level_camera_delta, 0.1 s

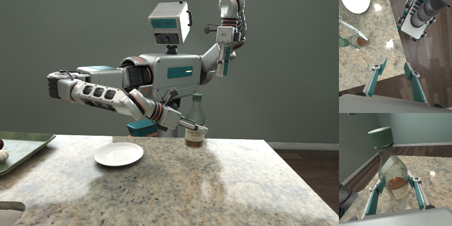R 110 289 748, 80 43 42, 46 0 -89, 70. L 232 101 925, -3 100 1, 50 1 86, 60. Camera 444, 1 30 95, 100 -2 0

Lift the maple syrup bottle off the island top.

R542498559500489500490 L499503498499502499500
